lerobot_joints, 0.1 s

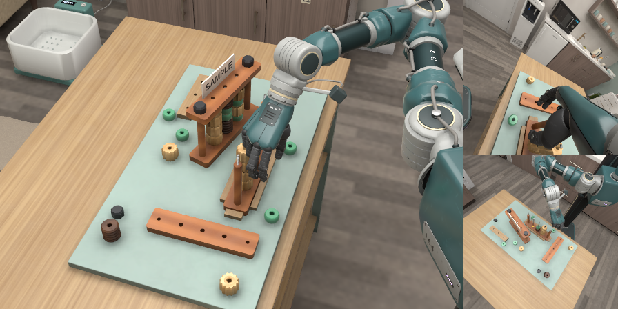R joints 82 113 -75 135 111 -59 -24, 314 -303 175, 0 -1 -100, 73 69 0, 53, tips 15 13 125, 23 81 126, 6 81 125, -10 41 66, -22 39 60. Torso joints 628. Base. Camera 553 494 1064, -14 -68 -72, -98 20 0
{"j1.pos": 82.3, "j2.pos": 113.3, "j3.pos": -74.7, "j4.pos": 135.5, "j5.pos": 111.5, "j6.pos": -59.1, "j7.pos": -24.0, "grip.pos": 55, "thumb_x.pos": 15.1, "thumb_y.pos": 12.7, "thumb_z.pos": 124.5, "index_x.pos": 23.3, "index_y.pos": 80.6, "index_z.pos": 125.8, "middle_x.pos": 6.4, "middle_y.pos": 81.0, "middle_z.pos": 125.3, "ring_x.pos": -9.9, "ring_y.pos": 40.6, "ring_z.pos": 66.0, "little_x.pos": -21.6, "little_y.pos": 38.7, "little_z.pos": 59.9, "t1.pos": 627.6, "forward.pos": 0.0, "left.pos": 0.0, "turn_left.pos": 0.0}

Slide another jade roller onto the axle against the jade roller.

{"j1.pos": 81.7, "j2.pos": 112.1, "j3.pos": -82.8, "j4.pos": 137.2, "j5.pos": 107.1, "j6.pos": -53.5, "j7.pos": -27.1, "grip.pos": 55, "thumb_x.pos": 15.3, "thumb_y.pos": 12.4, "thumb_z.pos": 124.5, "index_x.pos": 23.3, "index_y.pos": 80.3, "index_z.pos": 125.8, "middle_x.pos": 6.4, "middle_y.pos": 81.1, "middle_z.pos": 125.7, "ring_x.pos": -10.0, "ring_y.pos": 40.9, "ring_z.pos": 65.8, "little_x.pos": -21.3, "little_y.pos": 38.6, "little_z.pos": 59.9, "t1.pos": 627.7, "forward.pos": -0.1, "left.pos": -0.2, "turn_left.pos": 0.0}
